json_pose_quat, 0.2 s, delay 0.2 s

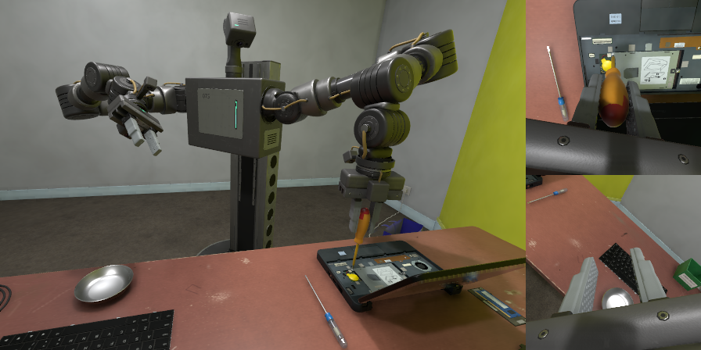R 521 132 274, 33 83 -46, 82 0 57, 36. L 330 563 132, 0 0 -100, -50 87 0, 25. Camera 835 607 389, -82 -48 -32, -52 85 5
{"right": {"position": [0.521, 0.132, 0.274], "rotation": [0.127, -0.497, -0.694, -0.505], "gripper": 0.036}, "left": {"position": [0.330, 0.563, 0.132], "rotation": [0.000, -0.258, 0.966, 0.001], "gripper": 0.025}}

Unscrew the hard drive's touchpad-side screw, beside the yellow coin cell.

{"right": {"position": [0.521, 0.133, 0.274]}, "left": {"rotation": [0.001, -0.165, 0.986, 0.001], "gripper": 0.000}}
